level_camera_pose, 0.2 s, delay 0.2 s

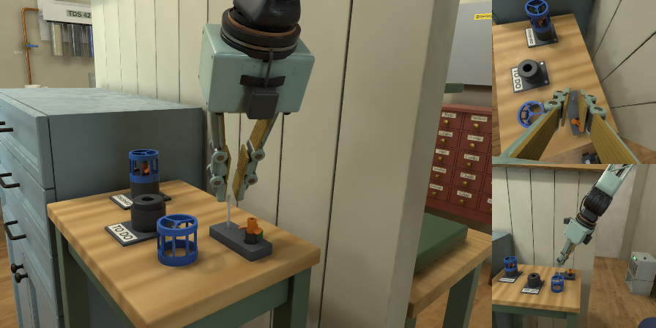R -18 181 561, -13 88 45, 96 0 29, 18. Camera 276, 1 25 97, 100 -4 0
R495545390487588545596500529018

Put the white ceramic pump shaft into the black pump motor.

R495550390487588545596500529018
